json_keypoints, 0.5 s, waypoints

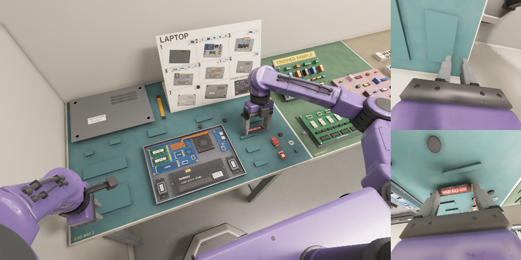R 468 -216 27, -36 2 -93, -4 -100 0, 79. L 330 390 73, 0 0 -100, -100 0 0, 25. Base. Camera 123 174 712, 50 -19 -84, -33 -95 2
{"right": {"points": [510.7, -217.6, 139.1, 469.7, -166.1, 27.2, 465.9, -265.2, 26.9]}, "left": {"points": [329.5, 389.5, 192.9, 307.2, 390.1, 72.9, 352.0, 390.0, 72.9]}, "base": [0.0, 0.0, 0.000]}

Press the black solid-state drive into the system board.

{"right": {"points": [494.1, -150.1, 176.4, 460.3, -100.9, 62.1, 457.5, -195.0, 61.3]}, "left": {"points": [329.0, 389.9, 192.8, 306.8, 390.5, 72.8, 351.6, 390.3, 72.9]}}
